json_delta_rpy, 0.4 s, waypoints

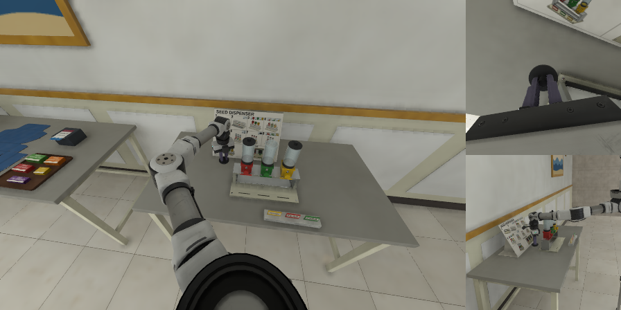R 865 135 104, 0 0 -100, 49 -87 0, 16. Base. Head 7 44. Camera 252 10 722, 72 9 -69, 12 -99 0

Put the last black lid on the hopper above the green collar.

{"arm": {"position": {"x": 23.1, "y": -82.2, "z": 142.6}, "rotation": {"roll": 0.0, "pitch": 0.2, "yaw": -12.2}, "grip": 0.08}, "base": {"forward": 0.0, "left": -0.2, "turn_left": 0.0}}
